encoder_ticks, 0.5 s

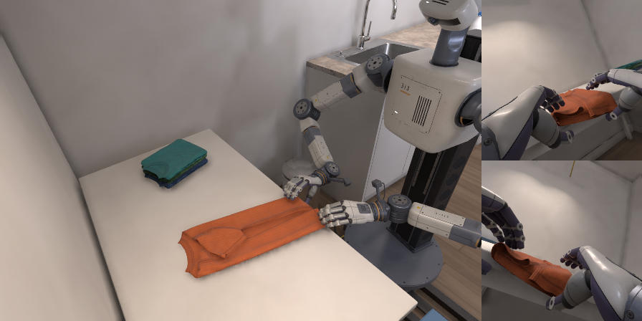R joints 46 35 -97 102 -66 -65 130, 552 -29 780, 79 41 -45, 50 -1 86, 80, tips 15 -1 125, 21 93 126, 4 94 126, -12 94 121, -28 96 107. L joints 20 47 -64 119 -53 -43 111, 508 85 789, 65 -43 -62, -69 1 -73, 52, tips 15 -13 124, 21 -80 126, 4 -81 125, -12 -81 122, -28 -84 110. Torso joints 605. Base. Camera 995 637 1567, -27 -76 -59, -92 39 -8
2570,2451,944,3213,1298,1304,3532,80,15,-1,125,21,93,126,4,94,126,-12,94,121,-28,96,107,2273,2584,1322,3403,1443,1563,3313,52,15,-13,124,21,-80,126,4,-81,125,-12,-81,122,-28,-84,110,605,0,0,2048

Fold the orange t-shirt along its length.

2571,2460,948,3238,1307,1302,3513,67,15,5,125,21,86,126,4,85,126,-12,86,122,-28,89,109,2268,2569,1332,3370,1396,1582,3346,54,15,-12,124,21,-81,126,4,-81,125,-12,-81,122,-28,-84,110,605,0,0,2048
